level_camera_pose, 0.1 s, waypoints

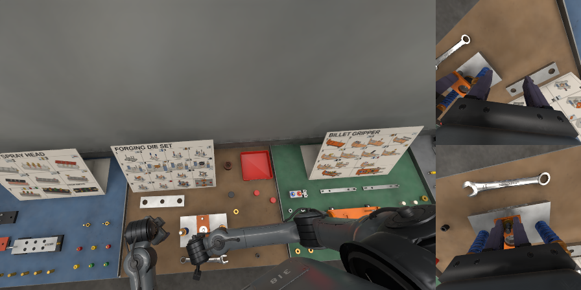R -62 912 -92, 0 100 0, -100 0 -7, 23. L -235 848 -34, 0 100 0, -75 0 66, 66. Base. Head -29 69. Camera 995, 0 93 36, 100 0 0
R485728227500600500400500493023 L441712241500600500425500566066 B500500500 E500500

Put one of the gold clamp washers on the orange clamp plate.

R485728227500600500400500493038 E496499
